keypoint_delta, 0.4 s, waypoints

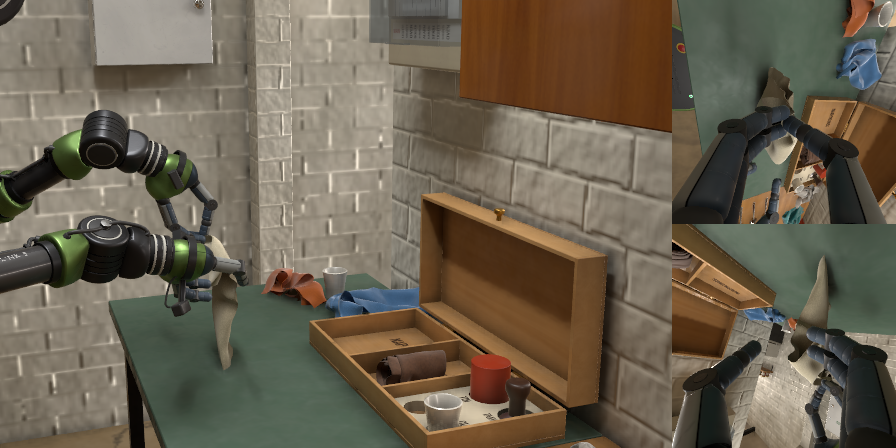R -184 415 1363, 40 54 74, -91 32 26, 50, tips 0 -34 145, 12 33 146, -12 33 147. L -241 367 1505, 37 92 17, 83 -40 39, 0, tips 0 7 143, 12 -3 145, -12 -3 146. Base. Camera 586, 0 23 97, 100 0 0

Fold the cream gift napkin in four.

R489504490495519489517449527t500500500i500500500m500500500 L508458510523482520525486520t500481489i500516492m500517491 B500500500
